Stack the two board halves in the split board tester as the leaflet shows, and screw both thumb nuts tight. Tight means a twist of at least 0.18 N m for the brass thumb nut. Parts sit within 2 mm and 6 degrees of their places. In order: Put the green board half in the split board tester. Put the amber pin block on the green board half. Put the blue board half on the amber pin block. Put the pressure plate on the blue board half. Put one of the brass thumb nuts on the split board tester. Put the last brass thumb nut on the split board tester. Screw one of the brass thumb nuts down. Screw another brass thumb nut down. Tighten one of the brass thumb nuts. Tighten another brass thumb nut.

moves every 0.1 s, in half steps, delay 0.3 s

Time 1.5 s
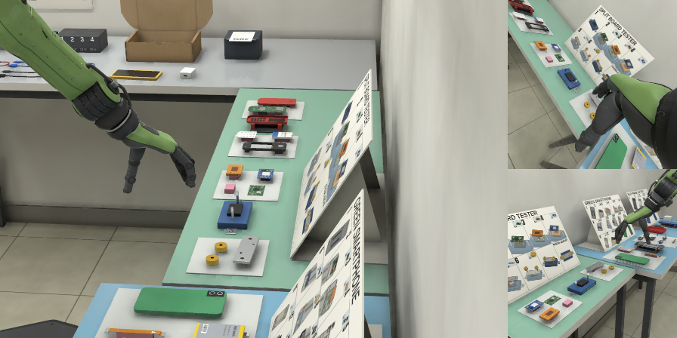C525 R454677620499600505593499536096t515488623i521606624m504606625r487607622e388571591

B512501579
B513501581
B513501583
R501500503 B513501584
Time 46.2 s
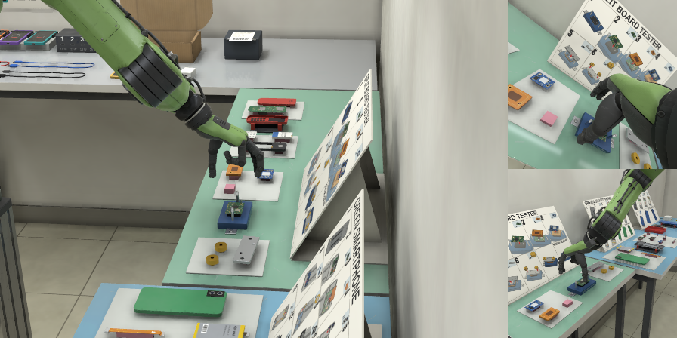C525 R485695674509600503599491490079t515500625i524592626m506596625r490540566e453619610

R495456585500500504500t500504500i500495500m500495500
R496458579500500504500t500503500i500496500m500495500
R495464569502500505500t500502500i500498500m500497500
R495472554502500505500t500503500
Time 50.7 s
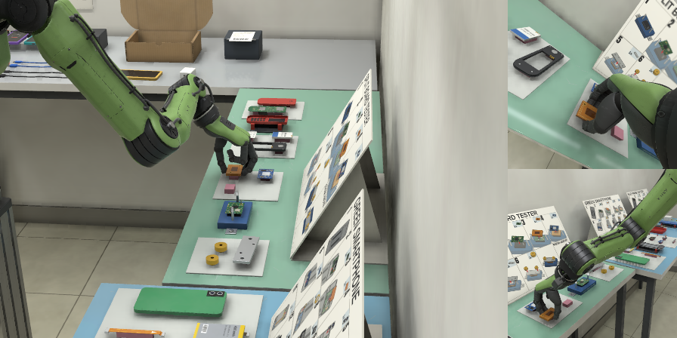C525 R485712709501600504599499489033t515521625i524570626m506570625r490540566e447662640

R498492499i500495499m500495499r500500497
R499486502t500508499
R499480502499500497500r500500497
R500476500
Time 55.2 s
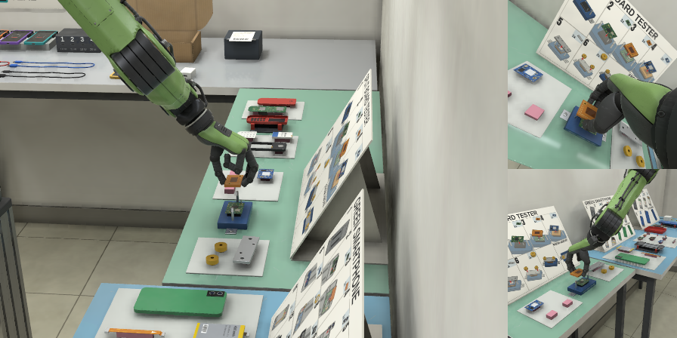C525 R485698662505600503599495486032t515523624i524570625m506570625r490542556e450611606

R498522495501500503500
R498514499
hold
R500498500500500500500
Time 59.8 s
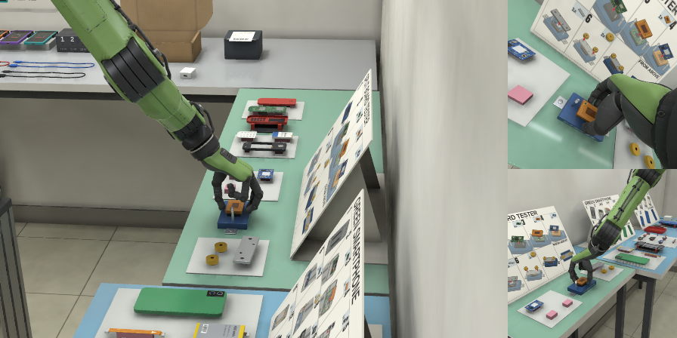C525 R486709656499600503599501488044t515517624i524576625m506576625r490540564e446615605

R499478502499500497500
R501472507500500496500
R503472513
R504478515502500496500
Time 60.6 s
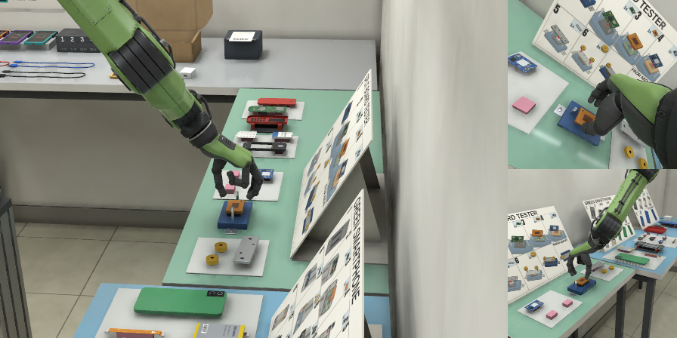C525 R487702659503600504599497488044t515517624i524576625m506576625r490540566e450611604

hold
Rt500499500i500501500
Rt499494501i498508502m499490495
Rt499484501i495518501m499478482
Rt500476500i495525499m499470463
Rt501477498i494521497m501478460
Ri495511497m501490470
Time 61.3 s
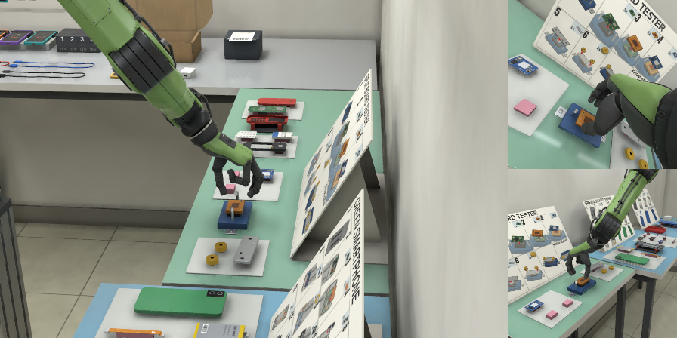C525 R487702659504600504599497488045t515516625i524578626m506574624r490540566e450611605

Rt500494498m501498489
Rm500500494
hold
R500498500500500500500t500503501i500499500
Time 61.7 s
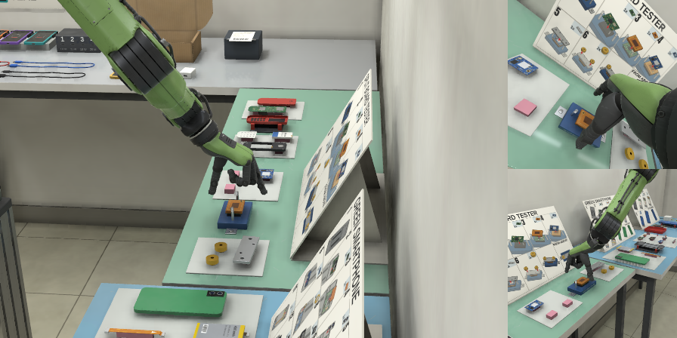C525 R487702659504600504599497488069t515490624i517604624m506544580r490540566e450611605

R503496513
R508492529501500498500t500506501i500498500
R516486548500500496500t500508501i500498500
R521478564498500495500t500509500i500497499
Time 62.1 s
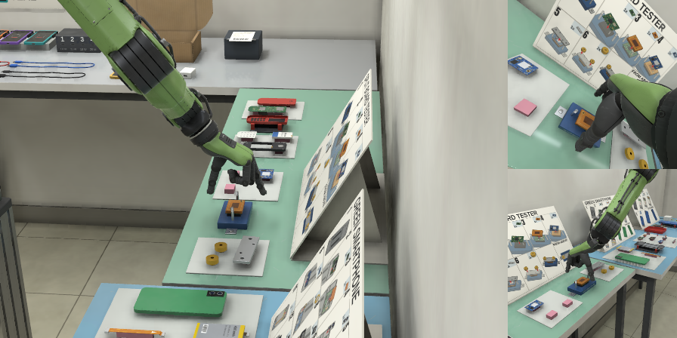C525 R487702659504600504599497488069t515489623i515602625m506544575r490540566e450611605

R527474581498502495500t500510499i500495499
R530470591500502496500t500511492
R532470597t500513485i500492491
R532468597t501511484i500490485
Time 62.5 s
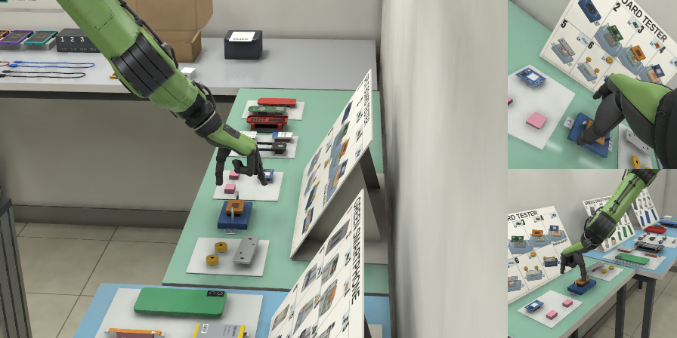C525 R490699669506600504599494489056t515498625i515595627m506544574r490540566e450615611

R529472586t500504491i501489483
R527474576501502503500t499501497i500495494
R521480557t500505498i500500504m500500498r500501499
R513484540t500501499i500501499m501500500r500500501
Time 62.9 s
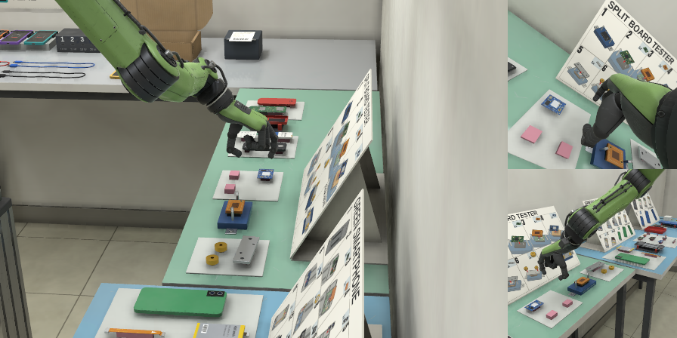C525 R497693689508600503599493488035t516514611i515583618m506544574r490540566e450623627

R508492520t500501501i500498497m500500499r500501500
R502496505500500500500t500502501i501494495m500500497r500500497
R500498500t500501499i500498498m500500501r500500501
Rt500500499i500501500m500500501r500500501
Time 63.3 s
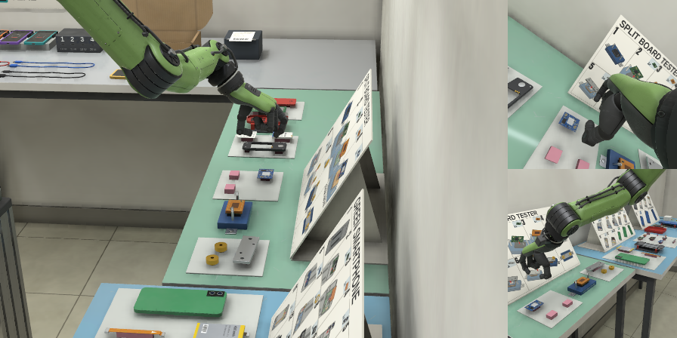C525 R501689702506600504599494487029t516517607i515579614m506544573r490540565e450625639

R500500500t501499498i500502499m500500502r500500502
R500508500e500508500
R500522500e500522500
R498538499e500536500
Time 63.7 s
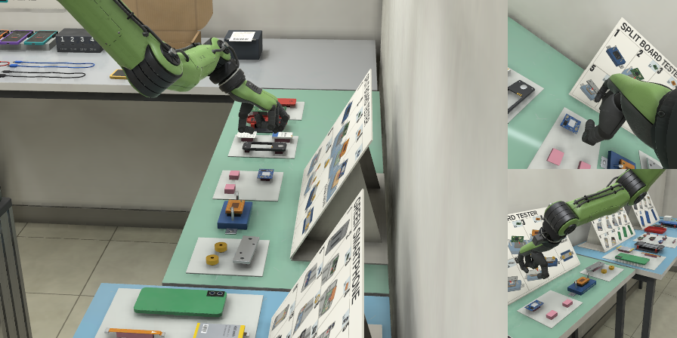C525 R502688703506600504599495487027t516518607i516576608m506543574r490540566e450625640

R500550500e497544501
R499556502e496548503
R499552502e497546501
R499544502e500544500
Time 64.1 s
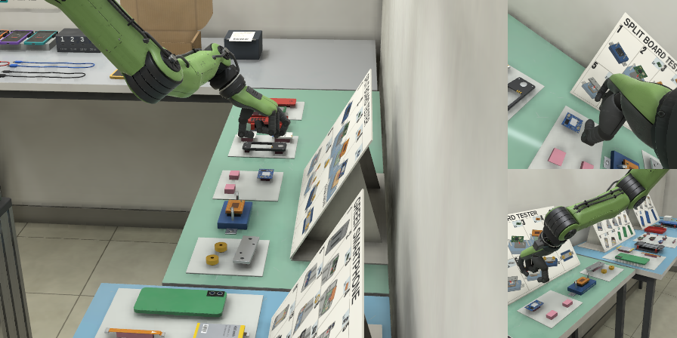C525 R502693703506600504599495487028t517518606i516577607m506544574r490540566e450630640

R499534502e504542497
R499518502e504528497
hold
hold
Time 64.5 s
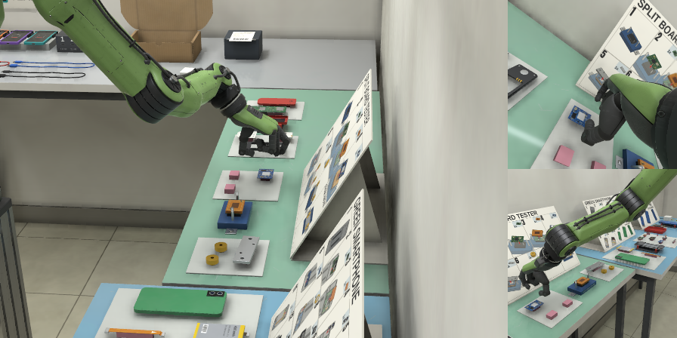C525 R502704703505600504599495487028t517518606i516577607m506544574r490540566e450640641

R499500497
hold
hold
R501508503
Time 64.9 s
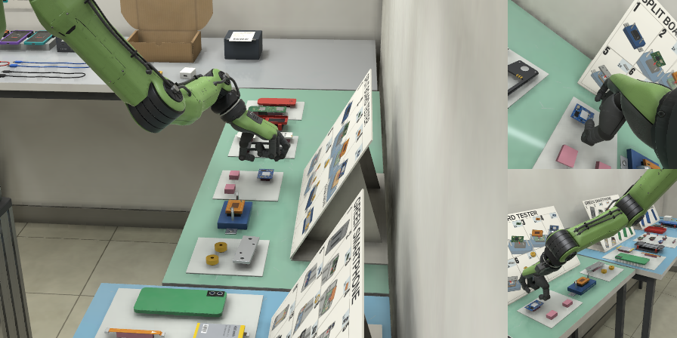C525 R502706703506600504599494487028t517518606i516577607m506544574r490540566e450644640

R504520506501500503500
R505530507500500504500
R504536504500498504500
R504532502502498505500
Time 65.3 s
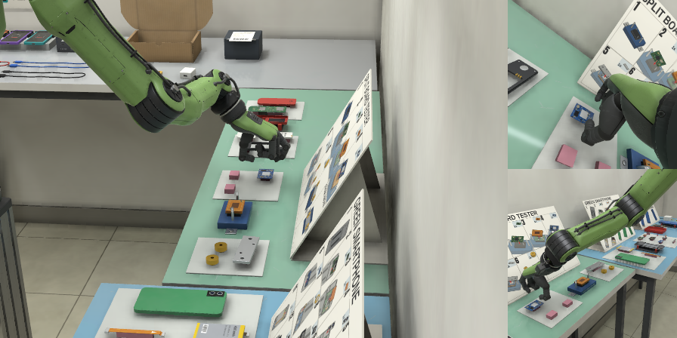C525 R502707703506600504599495487028t517518606i516577607m506544574r490540566e450644641

R501526498
R501516498
R500506500
hold
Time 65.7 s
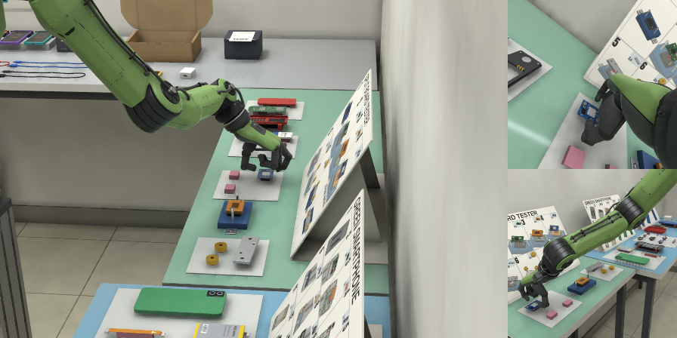C525 R503714704502600504599498488028t517518606i516577607m506544574r490540566e448646644

R500498500500500500500
R500500500
hold
hold
R502498501
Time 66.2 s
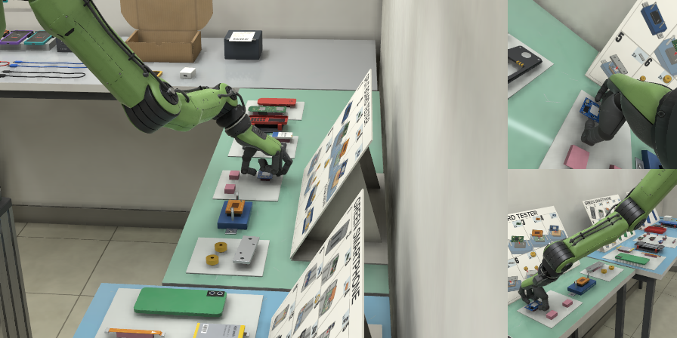C525 R503716704501600504599499488028t517518606i516577607m506544574r490540566e448646645

Rt500505500i500495500
R503498499
Ri500495500
Ri500495500
R500500500t500501500i500495500
Rt500499500i500499500
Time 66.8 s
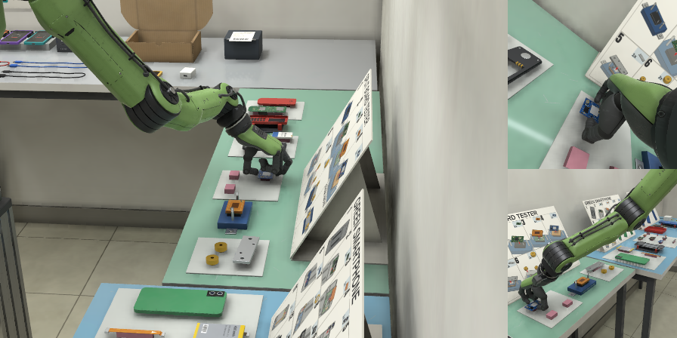C525 R503716704501600504599499487021t517522606i517572608m506544574r490540566e448646645

Ri500499499m500500499r500500499
Rt500500499m500500497r500500497
Rt500503499i500497499
Rm500500497r500500497
Rm500500497r500500497
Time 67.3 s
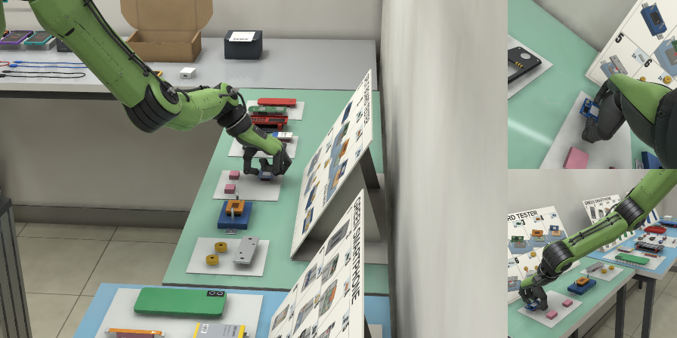C525 R503716704501600504599499487020t517521606i517569607m506544573r490540565e448646645

R500494500m500500497
R500488500500500500500i500497500r500501498
R500484500499500497500i500497500
R498480499t500502500m500500499
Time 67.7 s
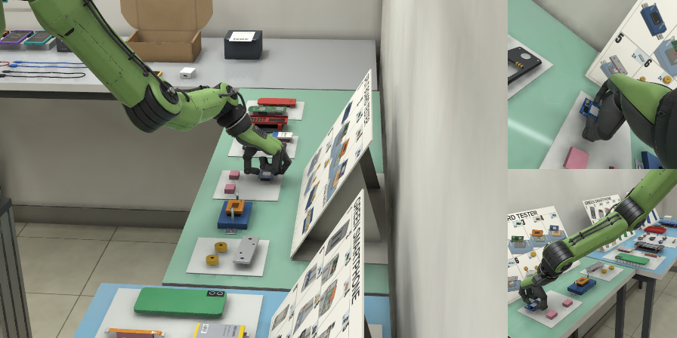C525 R503716704501600504599499487018t517523606i517569607m506544569r490540561e448646645

R497476501499500497500
R500472500500500496500i501497499
R500474500
R500480500499500497500
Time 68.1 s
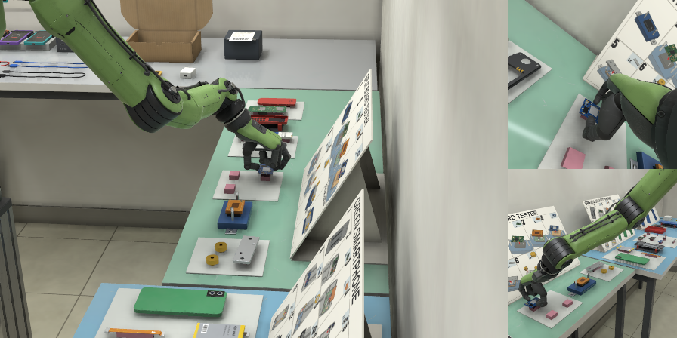C525 R503712704503600504599497487017t517524606i517568608m506544568r490541560e449645644

R499488502
hold
hold
hold
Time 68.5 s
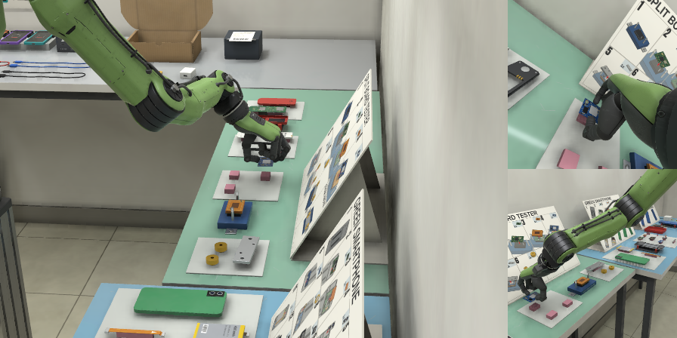C525 R503707704506600504599495488017t517524607i518568608m506544567r490541560e450644642

R500494500e500494500
R500480500e500480500
R498464499e500464500
R498454499e501456498
R499452497e501454498
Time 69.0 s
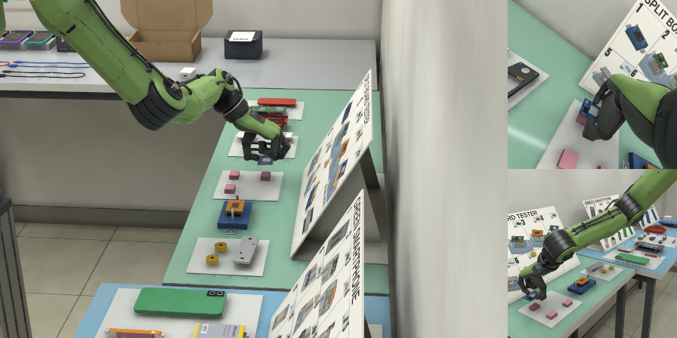C525 R503706705506600504599495487017t517524607i518568608m506544567r490541560e450643642

R501460498e500458500
R500476500e499472502
hold
hold
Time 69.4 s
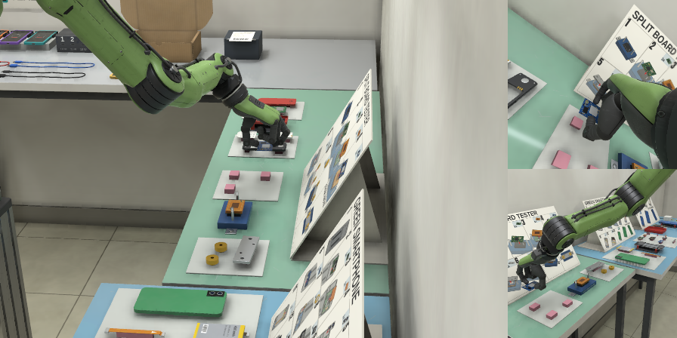C525 R503696704506600504599495487017t517524607i518568608m506544567r490541560e450635642

hold
Rt501501499
R500498500
R498500495
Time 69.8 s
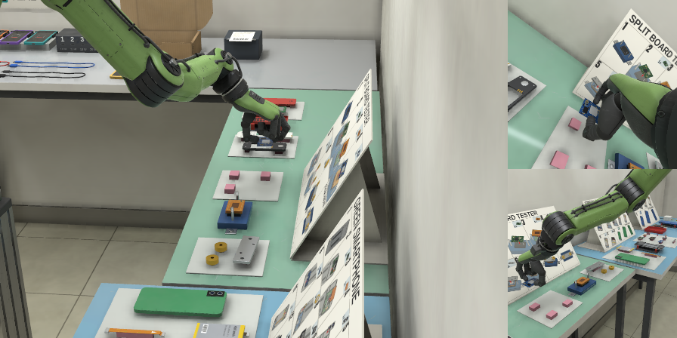C525 R503694704506600504599495488017t517524607i518568608m506544567r490541560e450631642

R494502486
R489506472501502498500
R485508459499502497500
R479510447499500497500
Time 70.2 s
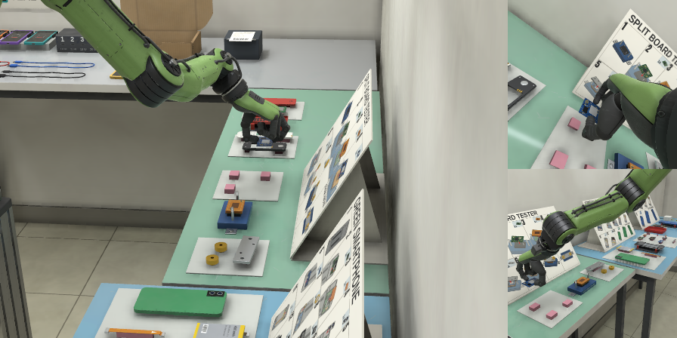C525 R503694704506600504599495488017t517524607i518568608m506544567r490541560e450631642

R476514436499500497500
R474516431499500497500
R474518427498500499500
R474518427
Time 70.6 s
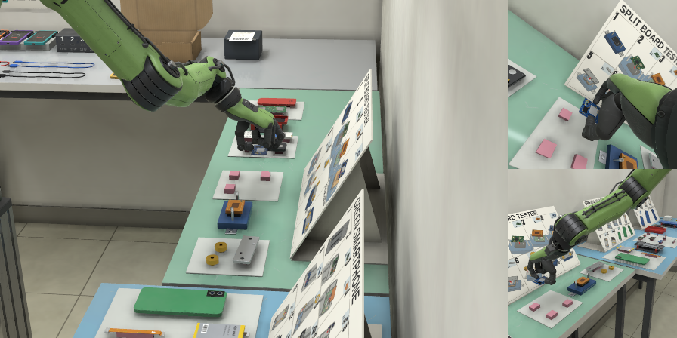C525 R499696694508600503599493487017t517524607i518568608m506544567r490541560e450630633

R472520426497500501500
R473518424
R472518426498500504500
R473516433
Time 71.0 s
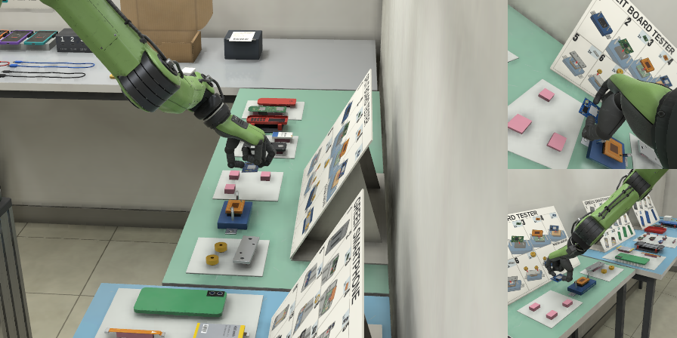C525 R494700678509600503599492487017t517524607i518568608m506544567r490541560e451625619

R478514442500502504500
R482516455
R488518467498500504500
R491520478498500504500
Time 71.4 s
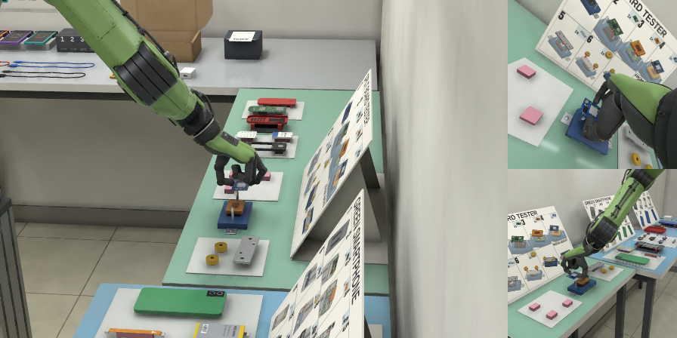C525 R489703663507600502599493487017t517524607i518568608m506544567r490541560e451618608

R495522488500500504500
R497518496
hold
R498502499
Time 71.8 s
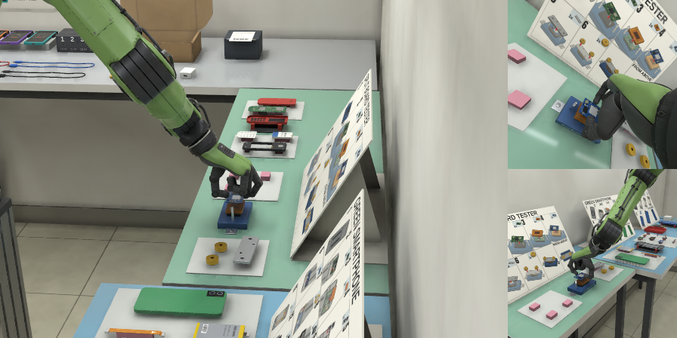C525 R486707656504600501599496486017t517524607i518568608m506544567r490541560e450616604

R498500499500500500500
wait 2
R498500499500496500500
R497502501499494502500
hold
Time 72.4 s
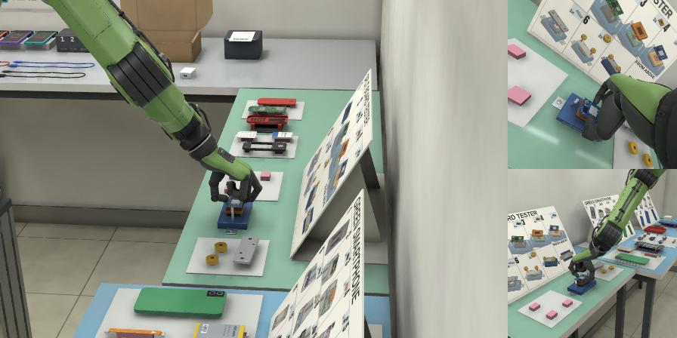C525 R486709656503600501599497486017t517524607i518568608m506544567r490541560e449617604

R500502500
R500504500
R499504502502500501500
R499504502
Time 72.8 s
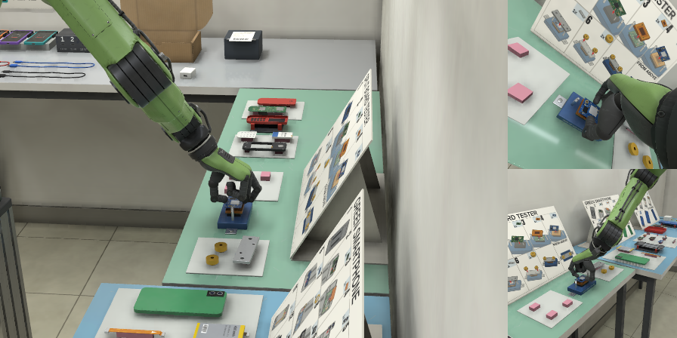C525 R486709656502600501599498489017t517524607i518568608m506544567r490541560e449617604

hold
R500502500
R500504500
hold
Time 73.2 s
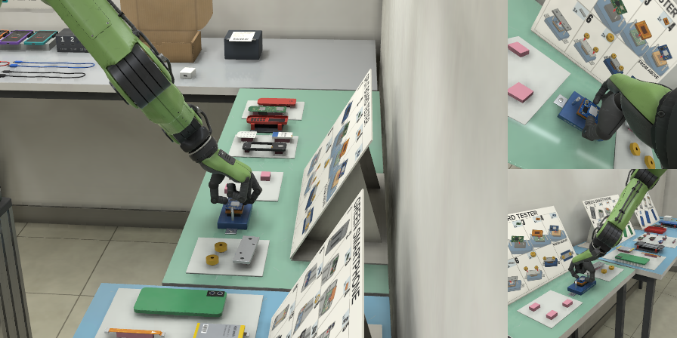C525 R486710656501600502599499489017t517524606i518568608m506544567r490541560e448617604

R500504500500500500500
hold
R500500500
hold
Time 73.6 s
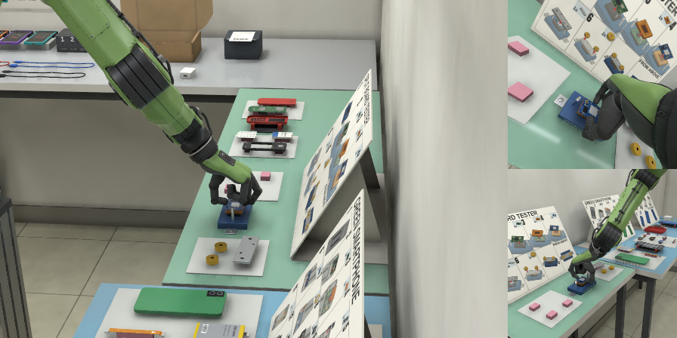C525 R486711656501600502599499489017t517524607i518568608m506544567r490541560e448618604

hold
hold
hold
hold
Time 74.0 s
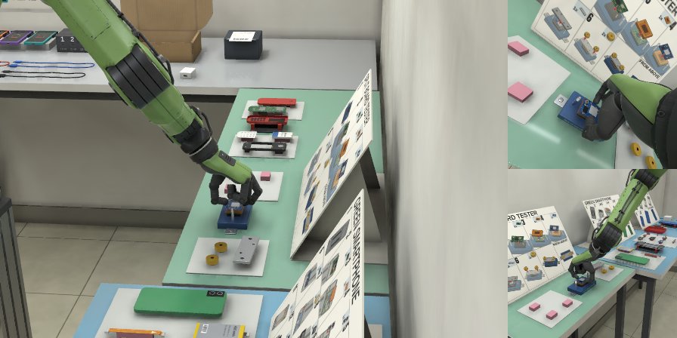C525 R486711656501600502599499489017t518524607i518568608m506544567r490541560e448618604

Ri500497499
Rt500501500i500499500
Rt500499500i500501500
Rt500498500i500502500
Rt500496500i500504500
Rt500495500i500505500
Rt499494500i499507500m500500503r500499502
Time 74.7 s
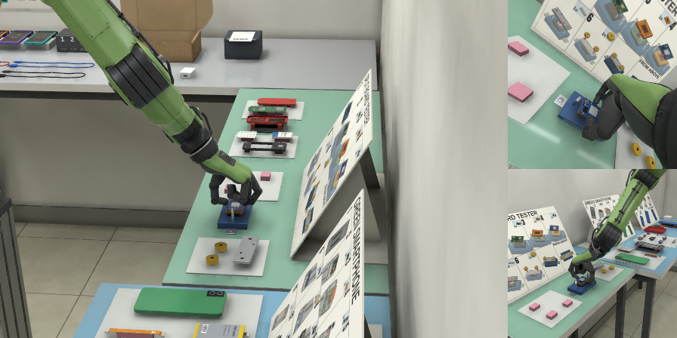C525 R486711656501600502599499489017t517524607i518568608m506544567r490541560e448618604

Rm500500505r500499504
Rt499498500i499504500m500500505r500499505
Rm500500504
Rr500500502
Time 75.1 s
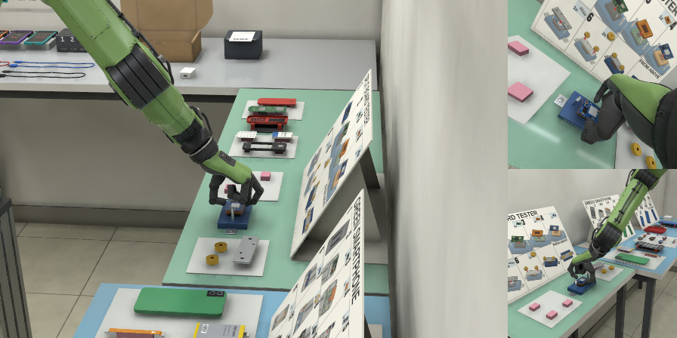C525 R486711656501600502599499489025t517518607i517574607m506544568r490541560e448618604

R498498499
R498496499
R500488500499500497500
R500480500
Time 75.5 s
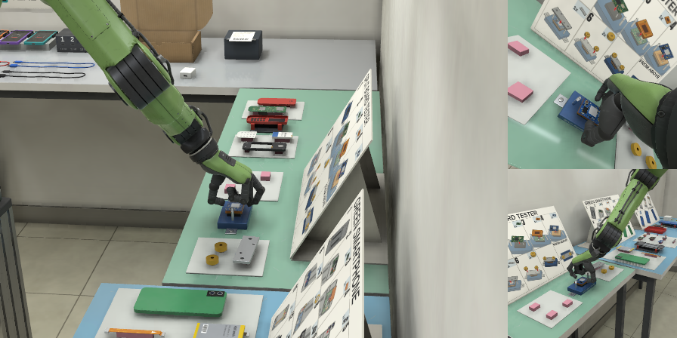C525 R486711656501600502599499489029t516516607i516577607m506543574r490540565e448618604

R499470497500500496500
R499464493501500494500
R500468487502500496500
R501476480504500497500
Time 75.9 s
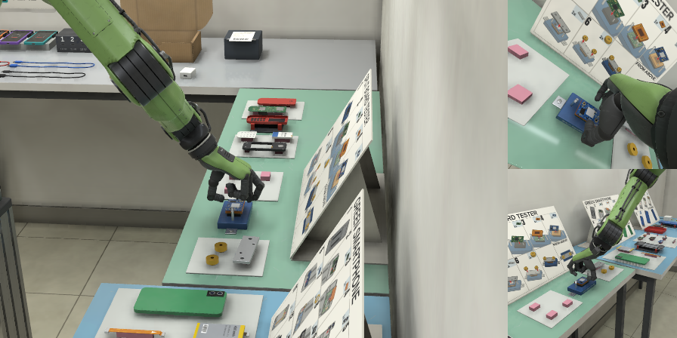C525 R486708656503600502599497489029t516516607i516577607m506543574r490540566e449616603

R501488485
R499496493502500501500
hold
hold
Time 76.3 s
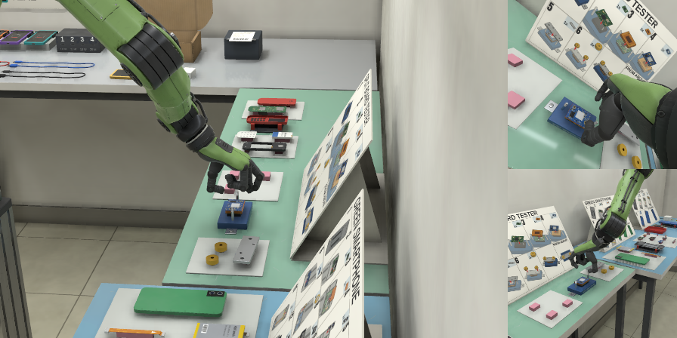C525 R486701652506600503599495489029t516516607i516577607m506543574r490540566e454608601

hold
R500500500 B493500500
B480500500
B465500499
B453500498
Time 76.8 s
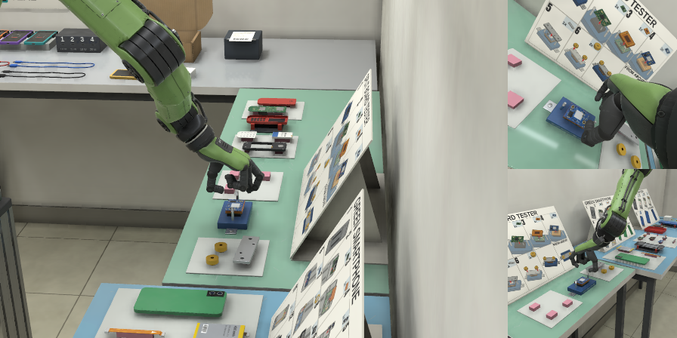C525 R486701652506600504599495489029t516516607i516577607m506543574r490540566e455606601

B446500498
B446500498
B453500499
B465500499
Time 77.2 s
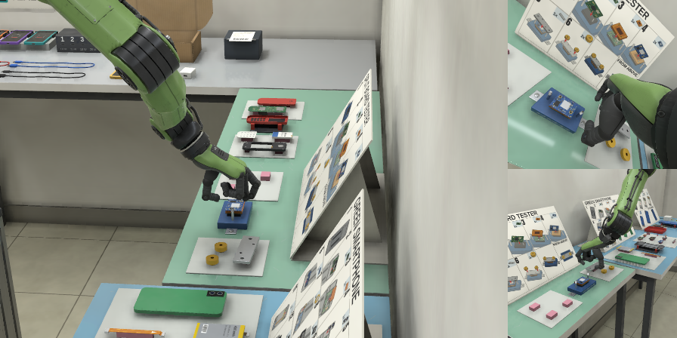C525 R483702640505600504599495489029t516516607i516577607m506543574r490540566e453606588

B480500500
hold
hold
hold
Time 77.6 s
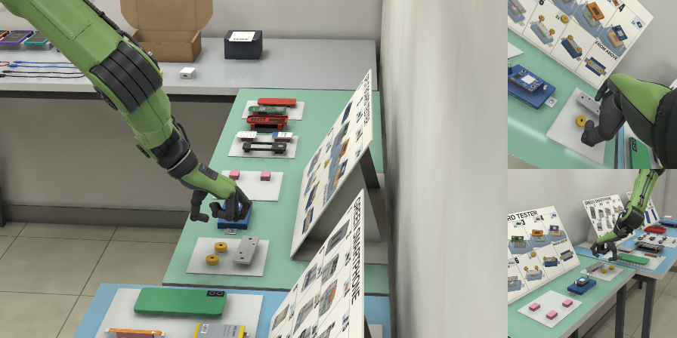C525 R479701619506600504599495489029t516516607i516577607m506543574r490540566e449606568

hold
hold
hold
hold
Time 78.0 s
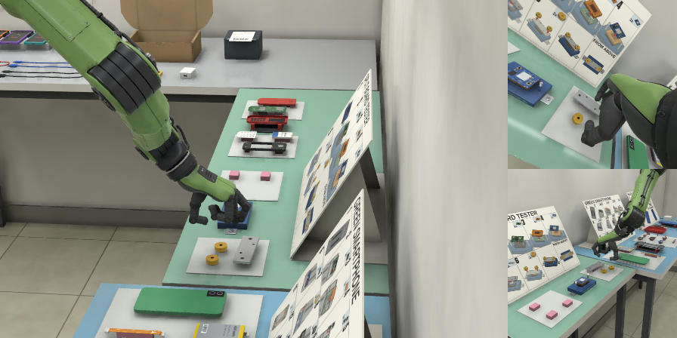C525 R479701618506600504599495489029t516516607i516577607m506543574r490540566e448606566

hold
Rt500500501i500501502m500500501
Rt501496508i500507510m499501512
Rt502487515i502517516m498514535
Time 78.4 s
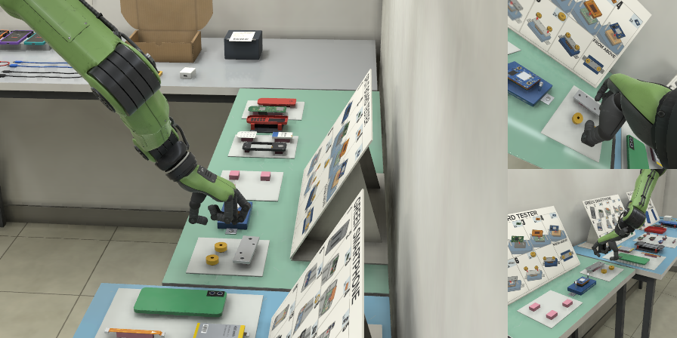C525 R479701618506600504599495489029t516516607i516577607m506543574r490540566e448606566

Rt498477515i505522514m499537547
Rt499477508i507518506m501557537
Rm502543517
Rt499494499i503504499m502528502
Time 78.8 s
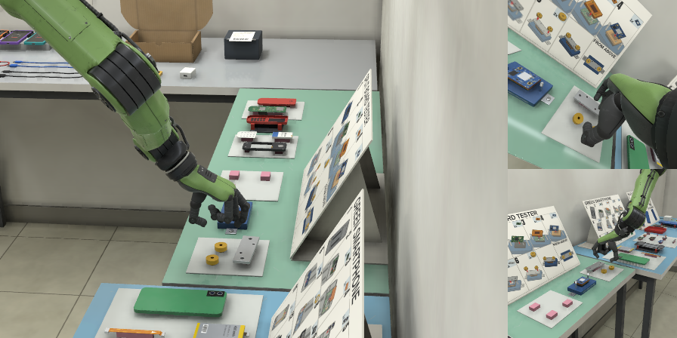C525 R479701618506600504599495489039t518512615i516587618m505545589r490540566e448606566

Rt499497500m500512499
Rm500507499
R500498500
R500486500e500486500
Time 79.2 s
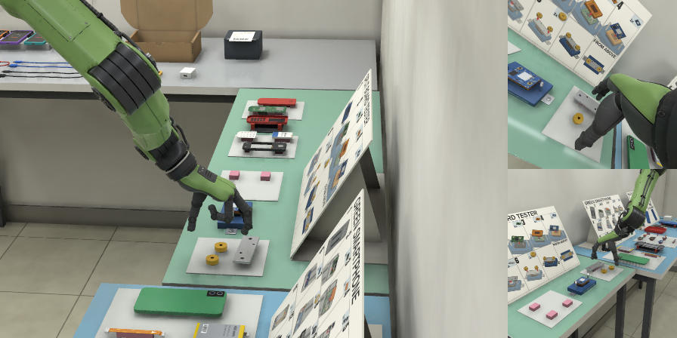C525 R479701618506600504599495489096t516489623i523605624m506599626r490540566e448606566

R500470500e500470500
R500456500e502456501
R500450500e504452500
R500452500e502452501
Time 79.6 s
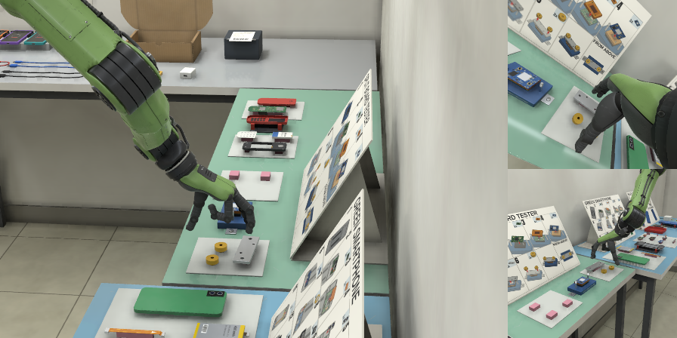C525 R479700618506600504599495489096t515488623i524606624m506606625r490540566e448605566

R499462502e497464501
R501478503e500480500
hold
hold
